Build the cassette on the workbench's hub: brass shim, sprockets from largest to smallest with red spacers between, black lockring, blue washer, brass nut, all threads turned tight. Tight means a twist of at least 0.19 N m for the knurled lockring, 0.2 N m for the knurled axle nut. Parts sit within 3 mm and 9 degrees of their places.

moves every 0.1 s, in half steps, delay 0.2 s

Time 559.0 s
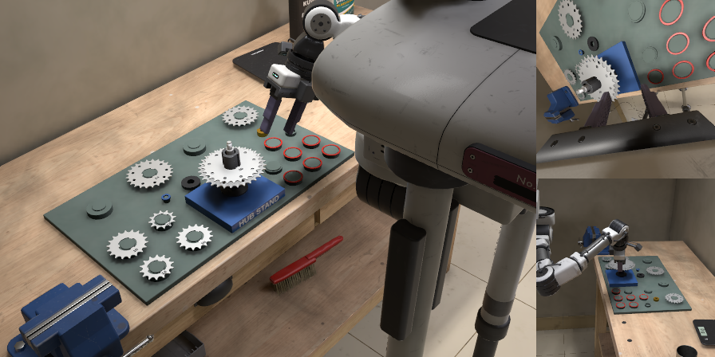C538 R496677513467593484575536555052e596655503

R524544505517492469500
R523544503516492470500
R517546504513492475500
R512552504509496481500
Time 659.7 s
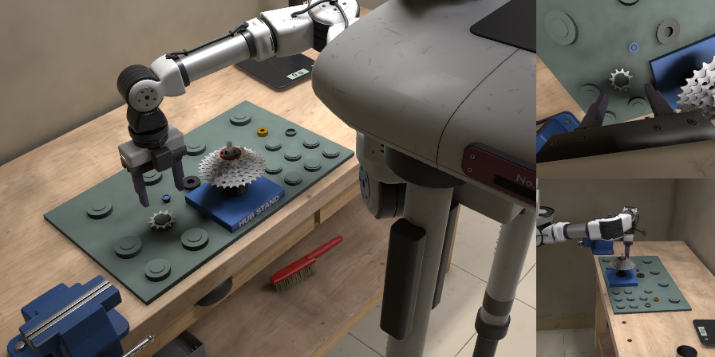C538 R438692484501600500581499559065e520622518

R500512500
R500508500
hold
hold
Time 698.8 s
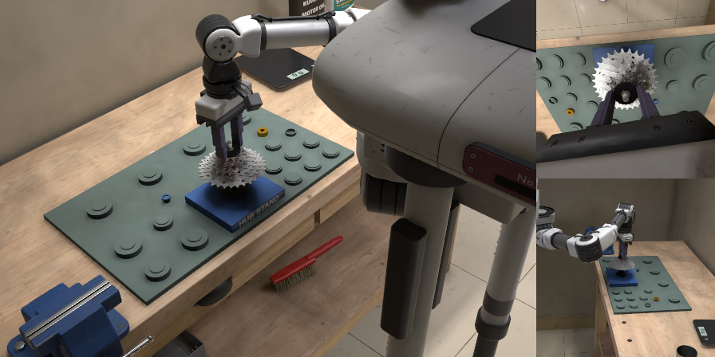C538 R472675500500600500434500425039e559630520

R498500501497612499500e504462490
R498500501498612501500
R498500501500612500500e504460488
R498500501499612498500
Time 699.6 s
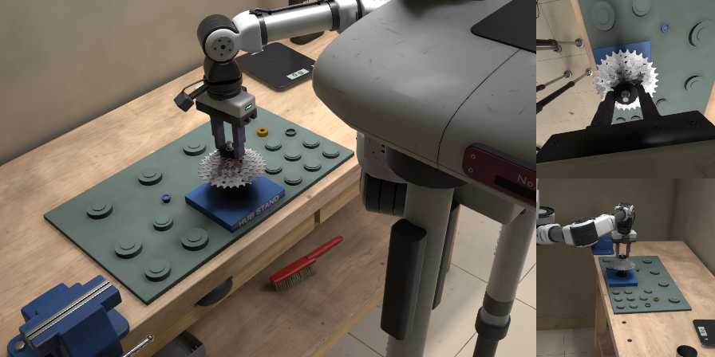C538 R472675500500600500430500571039e561615516

R498500501498614501500e498502501
R498500501498614501500e500502500
R498500501498612501500e501506502
R496502502498612501500
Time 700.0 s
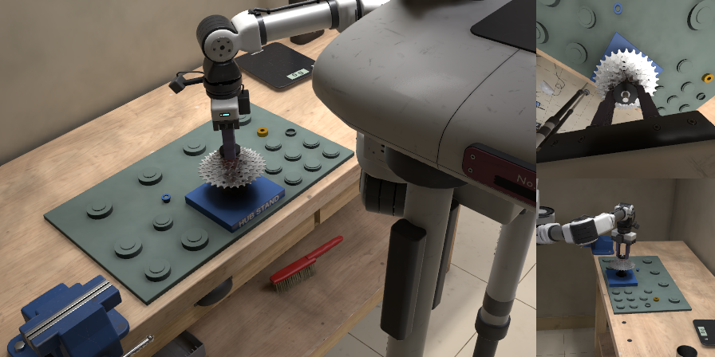C538 R472675500500600501504499600039e561614516

R496502502498612501500e499506503
R498502501498612501500
R498502501498612501500e501508502
R499502503500614500500e501506502
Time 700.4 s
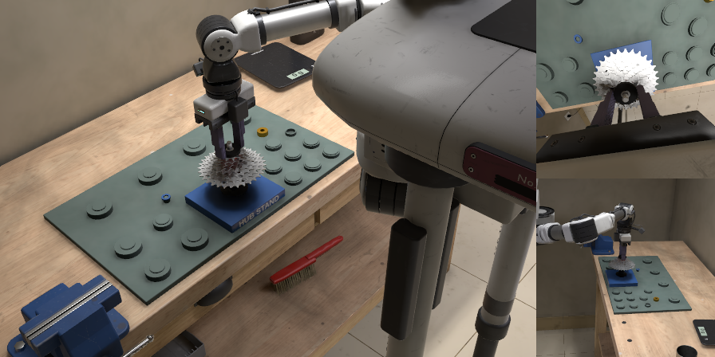C538 R472675500500600500575499566039e560614516

R499502503500608500500
R499502503500590500500e499508503
R499502503500570500500
R499500503500552500500
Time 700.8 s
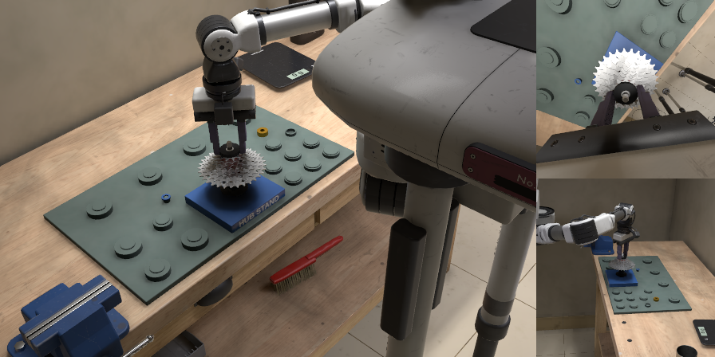C538 R472675500500600500600500491039e560614516

R499500503500540500500
R499500503500528500500
R499500503500520500500
hold
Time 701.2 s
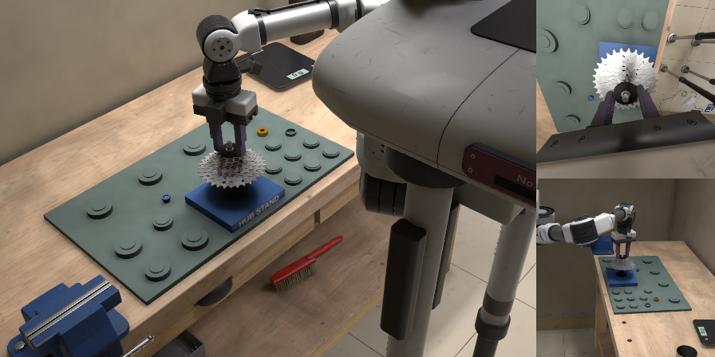C538 R472675500500600500588500453039e561614516

hold
R500500500500500500500
hold
hold
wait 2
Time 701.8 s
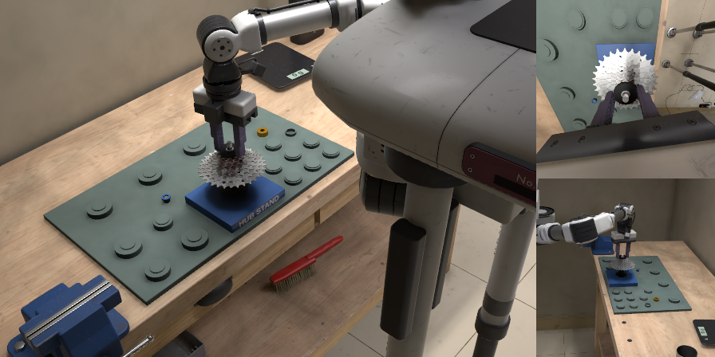C538 R472675500500600500584500446039e561613515

R500500500500500500511
hold
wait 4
R500490500500502500500
R498470501
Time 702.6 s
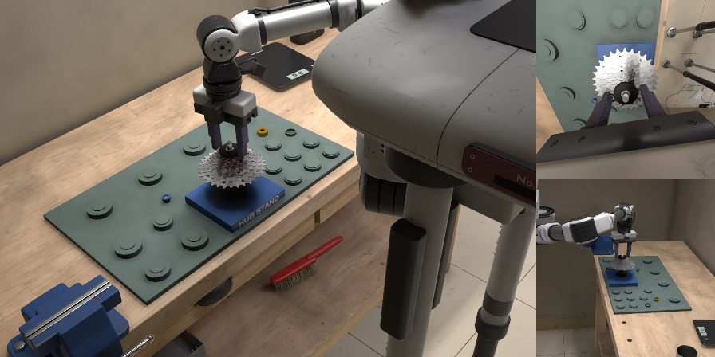C538 R472675500500600500584500446050e561613515

R496458502500498500500e495510504
R490464502500492500500e488524512
R482480503500482500481
R472498501500472500500
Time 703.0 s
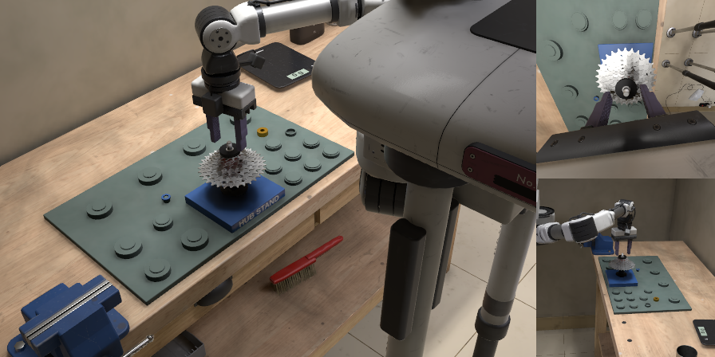C538 R471669500500600500585500447050e560615516

R466510501500466500500
R463516500500462500500
R461516501500460500500
R461516501500460500500
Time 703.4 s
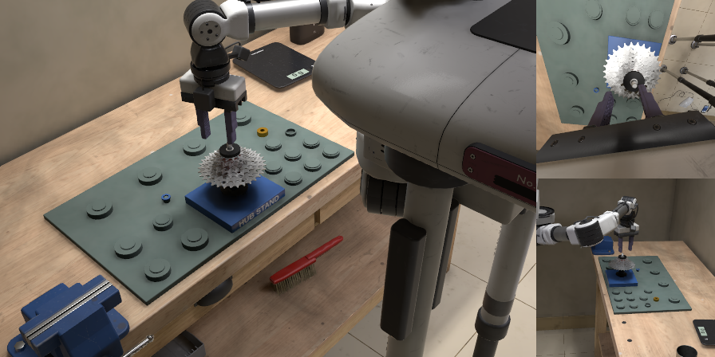C538 R466668501500600500593500463037e554617518

R462516503500460500500
R464518502501460502500e463512505
R464522502501462502500
R461526501500462500500
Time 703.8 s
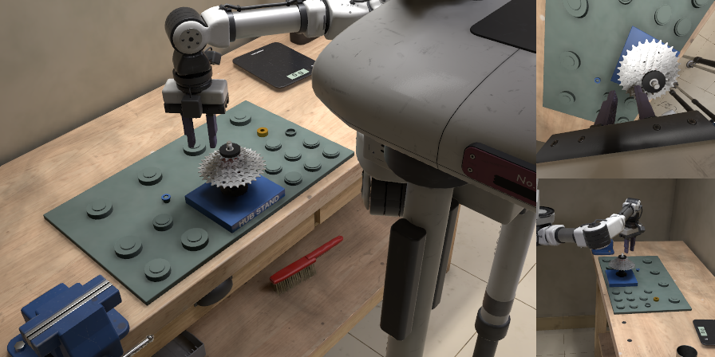C538 R458671501500600500600499491031e546622520

R461530501500460500500
R461532501501460502500
R464534502501462502500
R464534502500462500500
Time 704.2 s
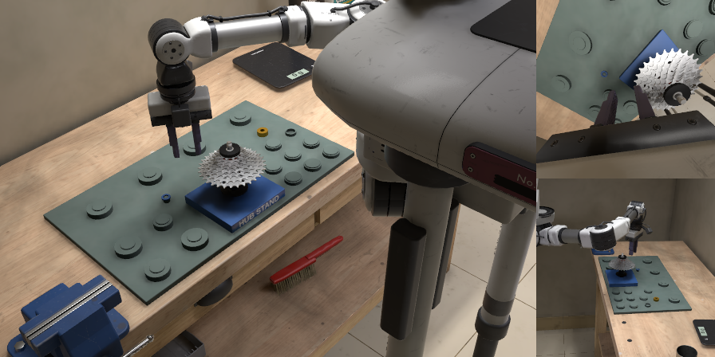C538 R450677501501600500598500521031e537626521

R463536500500460500500e465518499
R461534501503460501500
R466538501501466502500
R475548502501474502500
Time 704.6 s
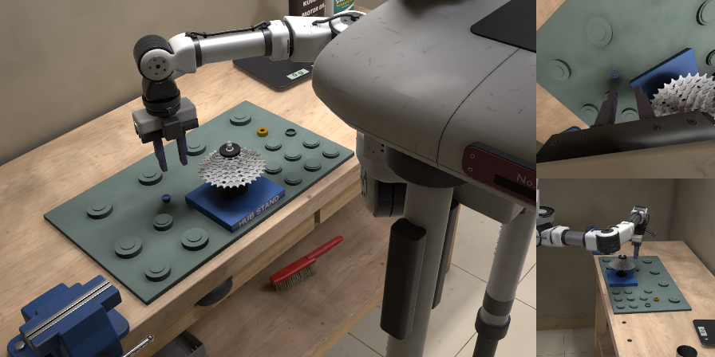C538 R442684502500600500588500548031e530631522

R486548502500484500500
R494538500
R497524499
R500514500
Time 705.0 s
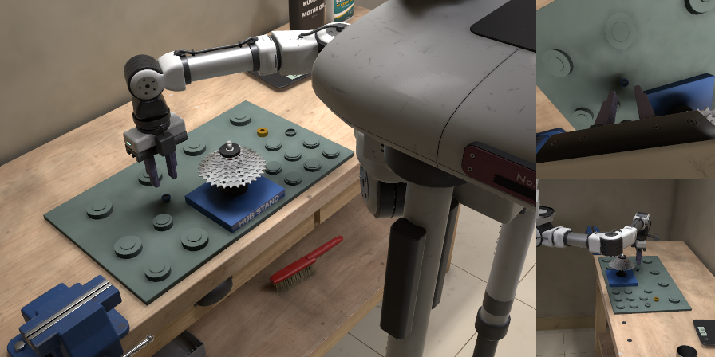C538 R437694502500600500576500565031e525637521

hold
hold
R500500500
hold
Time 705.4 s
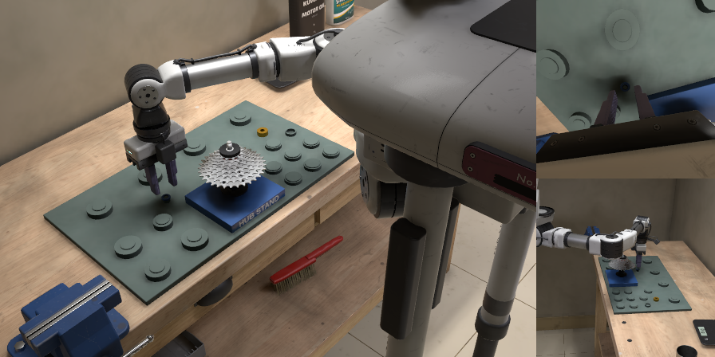C538 R437697502500600500576500565031e524639522

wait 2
R500516500500498500500e500502500
R498534501e496510500
R498534501
R498524501
R500516500
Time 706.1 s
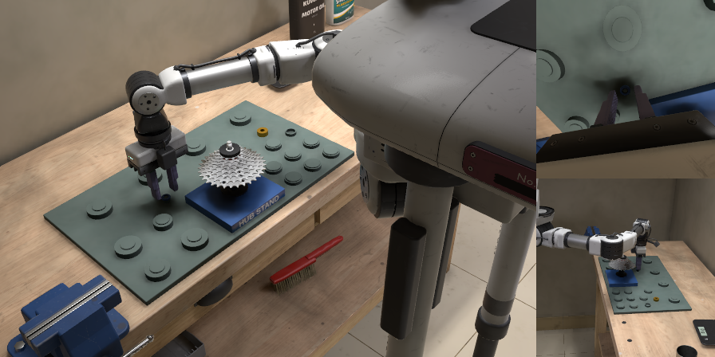C538 R436702502500600500576500565031e524640522

R500510500
hold
hold
R500498500500500500469
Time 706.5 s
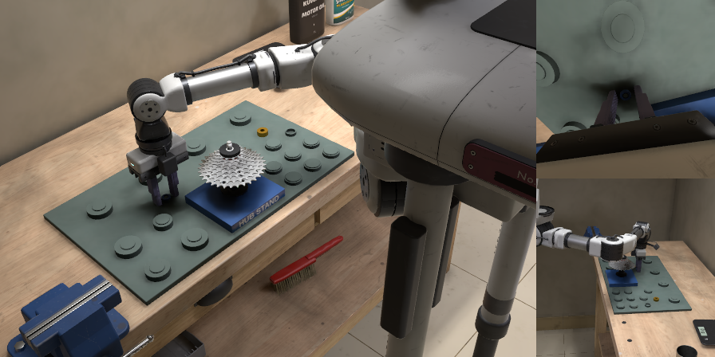C538 R436705502500600500576500565031e524642522

hold
R500500500
hold
hold
hold
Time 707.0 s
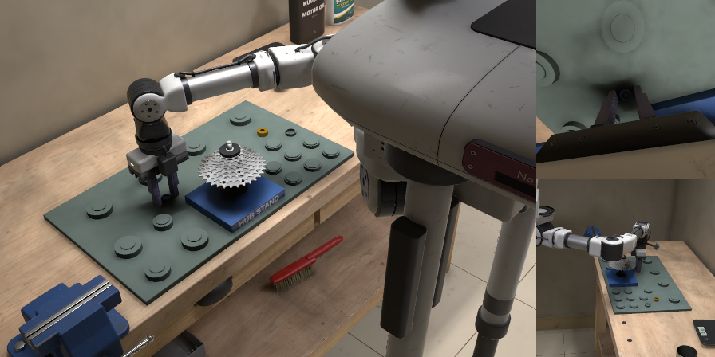C538 R436704502500600500576500565031e524642522

R500496500
R500480500
R504458500
R520434500e518464501
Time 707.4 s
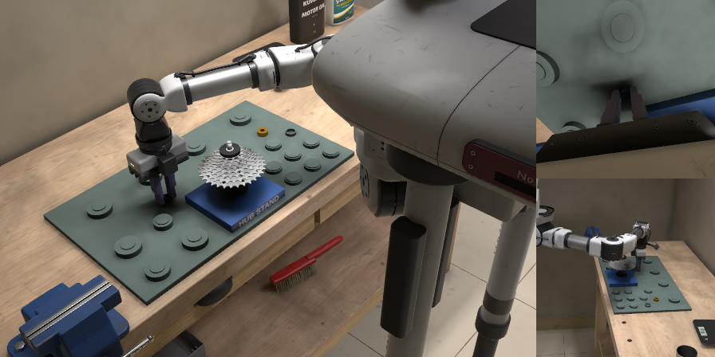C538 R436704502500600500576500565018e524642522

R534416499e536454503
R547408498e544452501
R553410497e548456500
R559416497e556458499
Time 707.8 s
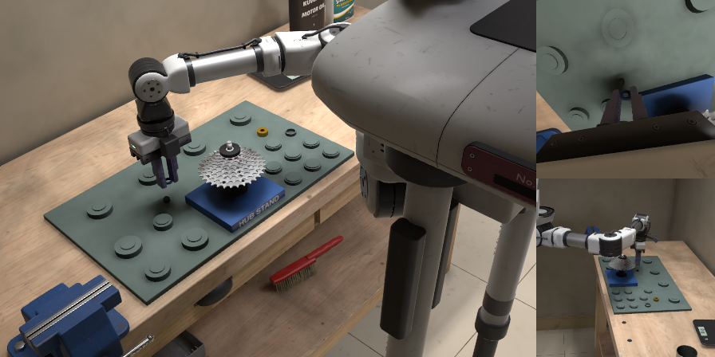C538 R440692502500600500576500565018e528635522

R568422498
R581436497
R589454495
R583474496
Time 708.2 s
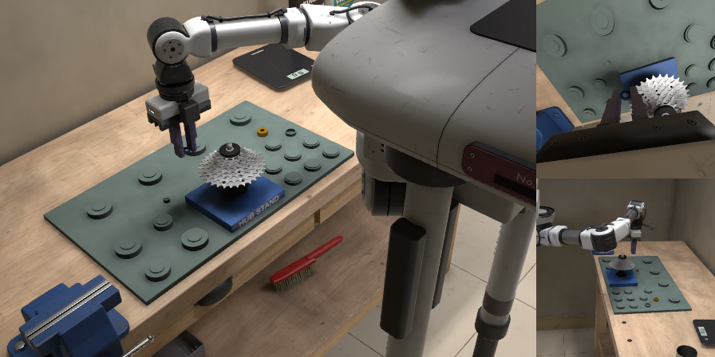C538 R453673501500600500576500565018e540626521

R568492498e567496489
R543506499e544500492
R519512499500500500500e521508498
R504512498
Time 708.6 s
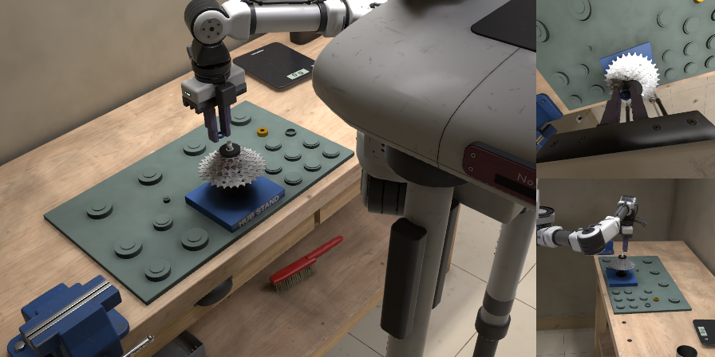C538 R469667500500600500576500565018e556625520

R500508500
hold
hold
hold
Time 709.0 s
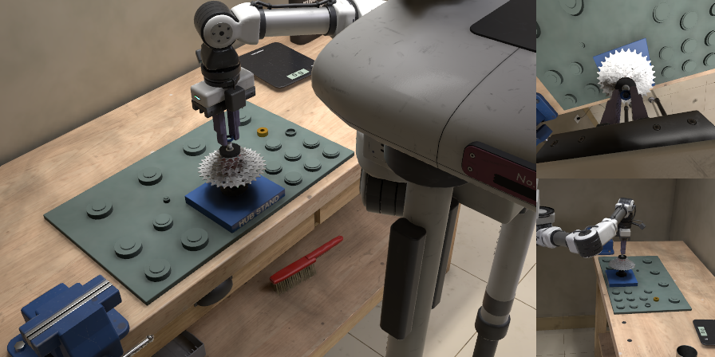C538 R472669500500600500576500565018e559626519

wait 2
R500502500
R500504500
R498506501
R498506501
R500506500
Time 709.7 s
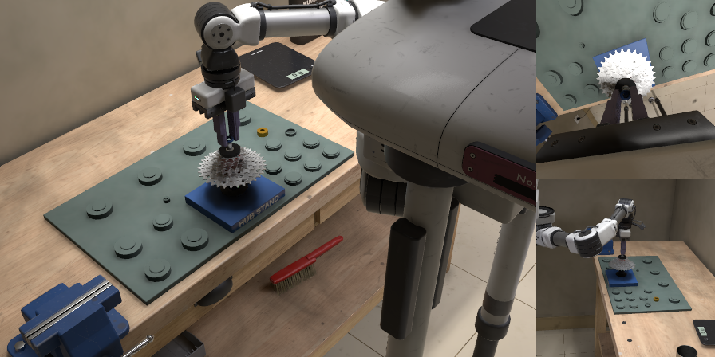C538 R472669500500600500576500565018e559626519

R500506500
R500506500
R500508500
R500508500
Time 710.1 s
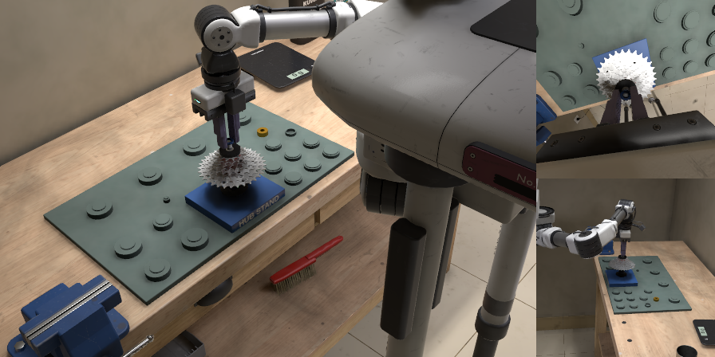C538 R472671500500600500576500565018e558627520

R500508500
R500508500
R500508500
R500506500
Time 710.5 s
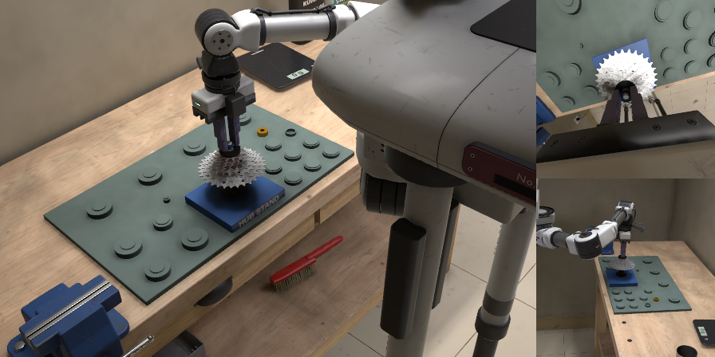C538 R472673500500600500576500565018e559628520

hold
hold
R500502500500500500510
hold
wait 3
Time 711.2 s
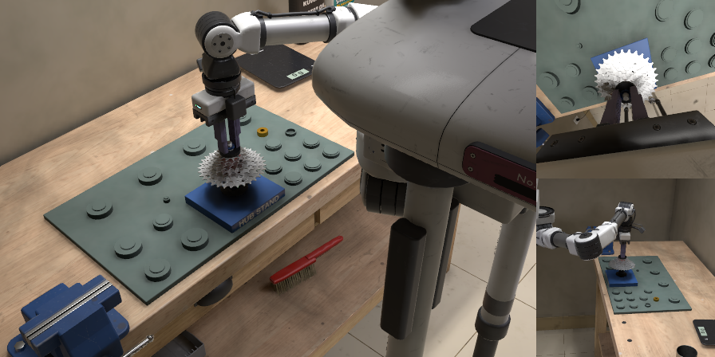C538 R472673500500600500576500565018e559628520

hold
R500498500
R501482502
R502468506
R504472520
